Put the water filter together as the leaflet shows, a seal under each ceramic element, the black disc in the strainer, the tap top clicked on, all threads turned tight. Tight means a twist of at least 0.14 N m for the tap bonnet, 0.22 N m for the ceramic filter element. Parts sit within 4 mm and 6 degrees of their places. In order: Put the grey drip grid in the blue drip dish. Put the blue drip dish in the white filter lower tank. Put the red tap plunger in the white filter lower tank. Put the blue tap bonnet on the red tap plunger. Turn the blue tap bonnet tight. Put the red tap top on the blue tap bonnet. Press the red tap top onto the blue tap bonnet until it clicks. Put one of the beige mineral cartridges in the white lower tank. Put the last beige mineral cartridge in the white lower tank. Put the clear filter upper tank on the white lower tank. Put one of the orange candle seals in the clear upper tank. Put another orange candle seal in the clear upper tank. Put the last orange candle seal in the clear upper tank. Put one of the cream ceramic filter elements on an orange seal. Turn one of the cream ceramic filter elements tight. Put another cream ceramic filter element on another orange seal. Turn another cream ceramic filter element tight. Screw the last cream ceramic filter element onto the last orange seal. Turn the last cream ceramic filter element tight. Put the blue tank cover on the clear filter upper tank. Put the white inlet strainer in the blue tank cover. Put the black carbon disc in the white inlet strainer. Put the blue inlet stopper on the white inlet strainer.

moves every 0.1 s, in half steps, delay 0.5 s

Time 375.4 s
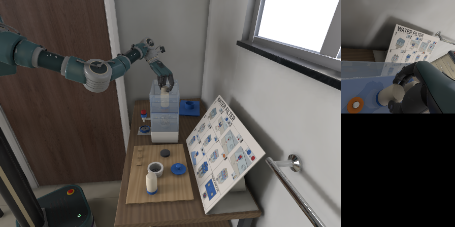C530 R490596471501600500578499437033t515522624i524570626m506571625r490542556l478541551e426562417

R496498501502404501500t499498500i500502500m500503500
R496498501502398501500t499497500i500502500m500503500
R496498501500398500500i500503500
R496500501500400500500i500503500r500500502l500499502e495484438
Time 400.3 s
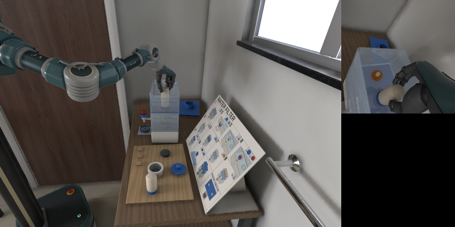C530 R489597471500600499576500565032t514524624i525569625m507572625r490541557l479541552e426557387

R498498499501538498500t510535487r500501500
R498498499500532500500e505498520
R499498498498522499500t513535487m498481493
R499498498498516499500
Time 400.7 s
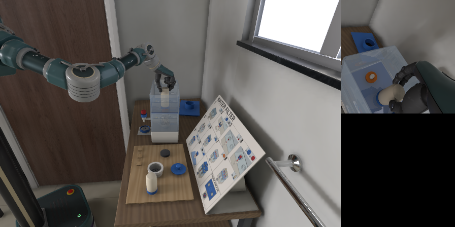C530 R489597472500600499591500542032t512524624i525569625m507572625r490542556l478542551e426559390

R496498499500500500500t515535487
hold
hold
Rt515535486i496484495
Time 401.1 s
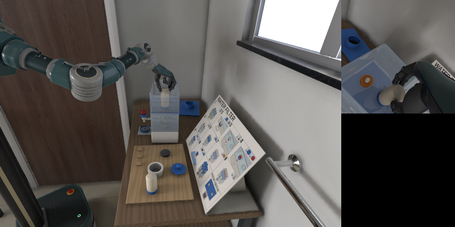C530 R489597472500600499598500518031t510524624i525568625m507572625r490543556l478542551e427559393

hold
Rt515532488i497486496m499483494
R498498499500500500500t507515497i498493499m499492498
Rt500499500i501500500m500499500
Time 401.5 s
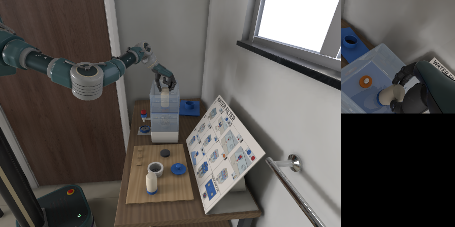C530 R489597472500600500598500519031t511524624i525568625m506572625r490543556l478542551e427559393

R498498499500500500500i500501500m500501500
Rt500499500i500502500m500502500
Rt500499500i499502500m500502500
R496498501t500497500i500504500m500504500
R495488503500502500500t502492500i499507500m500505500r500498503l500500503
